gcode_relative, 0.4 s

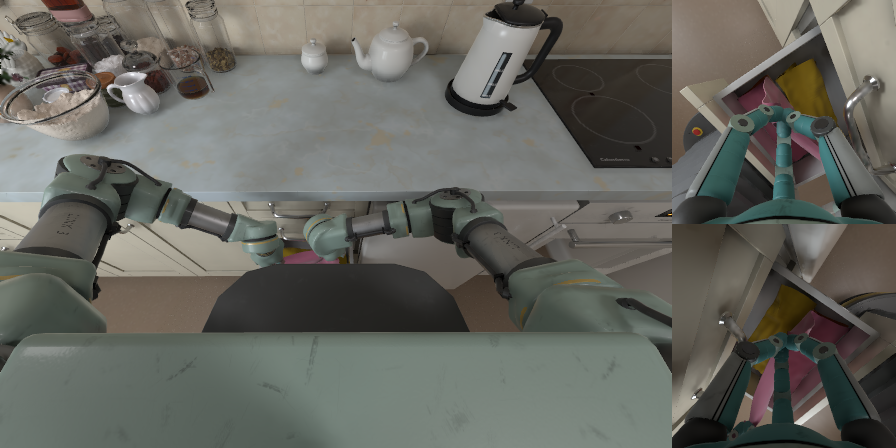R 418 9 654, 27 -8 -96, -96 -3 -27, 0, tips 0 -2 147, 2 7 146, -9 1 145. L 387 201 658, 17 12 -98, 99 -2 17, 0, tips 0 3 147, 7 -3 147, -7 -4 146. Base. Head 0 60. Camera 93 1 1385, 50 0 -87, 0 -100 0

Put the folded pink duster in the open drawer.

T1 G91 G1 X-21.9 Y-0.4 Z-6.4 A-0.5 B4.8 C-0.5 S52.9
T2 G91 G1 X-14.1 Y2.4 Z-11.0 A-0.1 B3.7 C0.6 S53.0
